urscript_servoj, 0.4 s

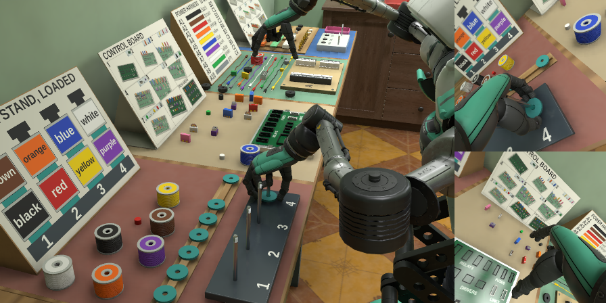R joints 119 71 -80 108 -100 82 -143, 552 -302 1027, -1 0 -100, 100 -1 -1, 96, tips 15 -12 123, 23 106 124, 6 106 125, -10 40 67, -21 39 60. L joints 100 60 -93 135 47 -79 80, 464 136 835, 1 1 -100, -100 0 -1, 36, tips 15 -20 125, 24 -71 125, 6 -70 126, -10 -42 56, -22 -41 51. Torso joints 157. Base. Camera 279 1048 1436, 26 -84 -47, -96 -30 0
servoj([2.0693, 1.2414, -1.4034, 1.8824, -1.7507, 1.4234, -2.4905]) # right
rq_move(0) # right
set_thumb([0.015, -0.012, 0.123]) # right
set_index([0.023, 0.106, 0.124]) # right
set_middle([0.006, 0.106, 0.125]) # right
set_ring([-0.010, 0.040, 0.067]) # right
set_little([-0.021, 0.039, 0.060]) # right
servoj([1.7420, 1.0458, -1.6241, 2.3649, 0.8206, -1.3843, 1.3976]) # left
rq_move(160) # left
set_thumb([0.015, -0.020, 0.125]) # left
set_index([0.024, -0.071, 0.125]) # left
set_middle([0.006, -0.070, 0.126]) # left
set_ring([-0.010, -0.042, 0.056]) # left
set_little([-0.022, -0.041, 0.051]) # left
set_torso([0.157])
set_base([0.000, 0.000, 0.0000])

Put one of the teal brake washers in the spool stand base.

servoj([2.0697, 1.2423, -1.4032, 1.8830, -1.7503, 1.4233, -2.4907]) # right
set_ring([-0.010, 0.040, 0.066]) # right
servoj([1.7806, 1.0453, -1.5741, 2.3713, 0.8972, -1.4266, 1.3792]) # left
rq_move(109) # left
set_thumb([0.015, -0.010, 0.124]) # left
set_index([0.024, -0.082, 0.125]) # left
set_middle([0.006, -0.083, 0.126]) # left
set_ring([-0.010, -0.042, 0.060]) # left
set_little([-0.022, -0.041, 0.054]) # left
